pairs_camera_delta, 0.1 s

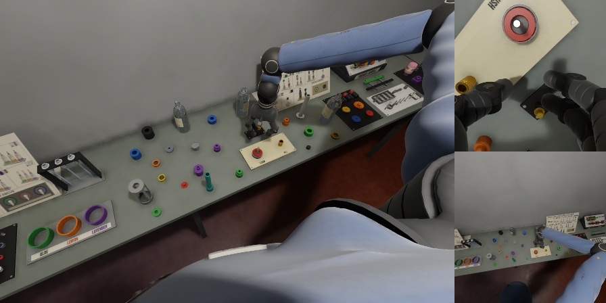R 153 -91 1010, 1 53 85, -92 -33 22, 34, tips 0 -31 177, 15 25 178, -15 25 178. Base. Head -21 57. Camera 891, 0 -54 -84

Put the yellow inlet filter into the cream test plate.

position x=+1 y=-8 z=+5 rotation rx=+0.0 ry=+2.7 rz=+4.2 grip=-5 thumb thumb_x=+0 thumb_y=+3 thumb_z=+0 index index_x=+0 index_y=-4 index_z=-1 middle middle_x=+0 middle_y=-4 middle_z=-1 | head pan=+0.2 tilt=+0.0
